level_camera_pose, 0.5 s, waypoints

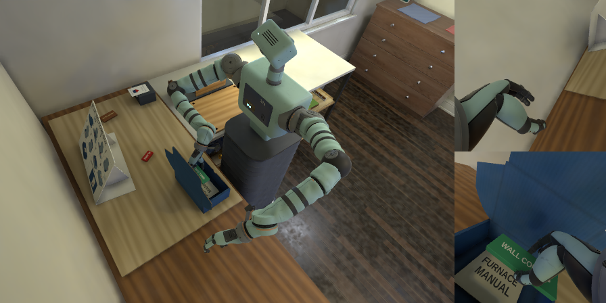R -50 1114 727, 18 96 -21, -77 0 -64, 25, tips 15 12 104, 14 61 105, 5 38 53. L 38 903 297, -27 96 -11, 92 29 26, 40, tips 13 -13 105, 18 -66 105, 4 -65 105. Base. Camera 2050, 7 79 61, 100 -9 0
R487779432518596479423500436025t500500500i500500500m500500500 L510726324473596489592529526040t500500500i500500500m500500500 B500500500

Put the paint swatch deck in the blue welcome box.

R484788429517596479423500436009t500516497i501485496 Li500501500
